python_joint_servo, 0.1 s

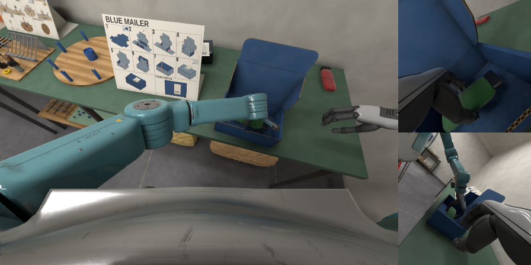R joints -3 43 37 94 101 -96 -72, 357 -432 955, 20 32 -93, 43 82 38, 33, tips 15 23 124, 21 71 125, 4 71 125. L joints 64 -20 -90 55 26 -63 63, 460 -211 841, 0 0 -100, -91 41 0, 50, tips 16 -13 124, 22 -78 125, 5 -79 126. Torso joints 333. Base. Head 0 63. Camera 122 0 1368, 45 0 -89, 0 -100 0
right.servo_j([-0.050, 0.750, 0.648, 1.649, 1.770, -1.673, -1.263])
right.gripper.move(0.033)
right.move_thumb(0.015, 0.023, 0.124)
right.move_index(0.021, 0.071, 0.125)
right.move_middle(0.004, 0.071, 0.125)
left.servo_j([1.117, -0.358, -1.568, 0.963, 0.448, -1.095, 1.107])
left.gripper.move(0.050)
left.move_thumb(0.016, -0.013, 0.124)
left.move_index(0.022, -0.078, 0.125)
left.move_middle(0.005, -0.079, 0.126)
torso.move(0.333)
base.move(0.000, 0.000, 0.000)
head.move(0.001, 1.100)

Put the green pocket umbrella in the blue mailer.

right.move_index(0.021, 0.071, 0.126)
left.servo_j([1.086, -0.371, -1.582, 0.907, 0.423, -1.046, 1.110])
left.gripper.move(0.036)
left.move_thumb(0.017, -0.038, 0.120)
left.move_index(0.020, -0.062, 0.122)
left.move_middle(0.005, -0.069, 0.124)
head.move(0.000, 1.099)
